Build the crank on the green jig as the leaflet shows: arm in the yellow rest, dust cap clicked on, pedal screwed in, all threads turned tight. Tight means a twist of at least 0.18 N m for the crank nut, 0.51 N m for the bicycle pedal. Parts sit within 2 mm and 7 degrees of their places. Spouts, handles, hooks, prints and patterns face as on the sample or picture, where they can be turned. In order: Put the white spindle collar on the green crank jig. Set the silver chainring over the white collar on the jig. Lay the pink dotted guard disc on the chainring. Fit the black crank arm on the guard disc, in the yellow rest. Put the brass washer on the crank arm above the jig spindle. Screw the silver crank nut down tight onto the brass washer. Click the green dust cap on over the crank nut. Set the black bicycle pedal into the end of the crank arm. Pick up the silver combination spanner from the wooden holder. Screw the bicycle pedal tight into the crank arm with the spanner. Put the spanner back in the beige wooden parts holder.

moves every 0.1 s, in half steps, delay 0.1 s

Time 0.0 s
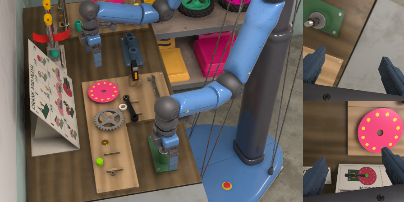C545 R437832641500600500539500408094e507795671 L507833512500600500539500408094e563799564

hold
R500494500 L500494500
R500480500e500482500 L500480500e500482500
R500464500e500464500 L500464500e500464500
R502452500e500456500 L500452500e500456500
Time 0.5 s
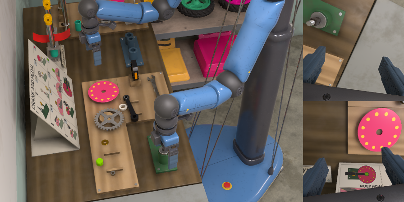C545 R437829641500600500539500408094e507794671 L507829512500600500539500408094e562798564

R502450500e498458500 L502450500e498458498
R502456500e500460500 L502456500e500460500
R500464500e502460500 L500464500e502460502
R500476500e504464503 L500476500e504464503
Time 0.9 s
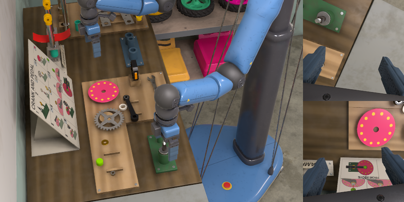C545 R437819641500600500539500408094e507785671 L507819512500600500539500408094e562788563

hold
hold
hold
hold
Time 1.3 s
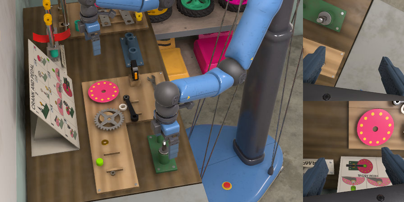C545 R437817641500600500539500408094e508780672 L507818512500600500539500408094e563784564

hold
B501502498
B504511492
B509525482
B514539473
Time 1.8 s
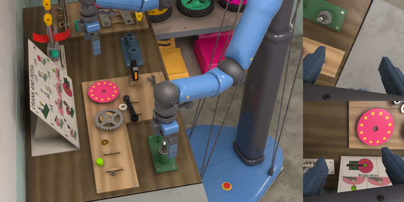C545 R437817641500600500538500407094e508780670 L505817512500600500538500407094e562784562

B518548467
B520553464
B520553463
B518548465
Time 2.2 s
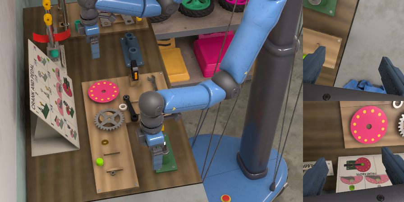C545 R437817634500600500529500404094e511780657 L493817499500600500529500404094e554784544

B515538472
R500500512 B510525481
B504510491
hold
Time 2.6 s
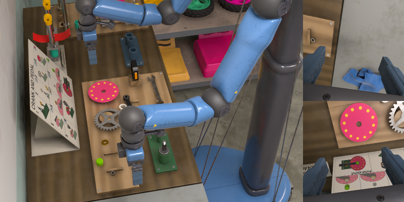C545 R437817627500600501521501402094e512780645 L481818488500600501520501402094e546784529

hold
hold
hold
hold
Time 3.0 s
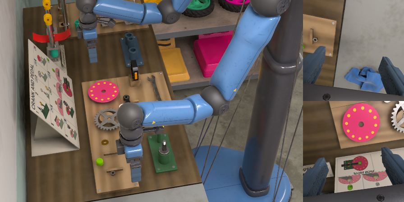C545 R437817630500600500520500402094e512780646 L481817491500600500520500402094e545784529

hold
hold
hold
hold
